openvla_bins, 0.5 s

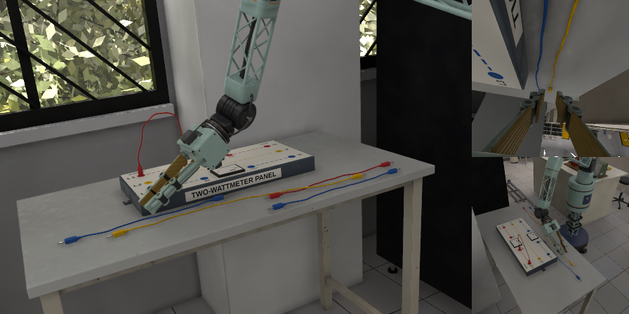R -220 116 1221, -65 72 -23, 53 21 -82, 30. Camera 521, -9 -95 -30

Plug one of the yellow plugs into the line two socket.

85 159 108 130 125 122 43
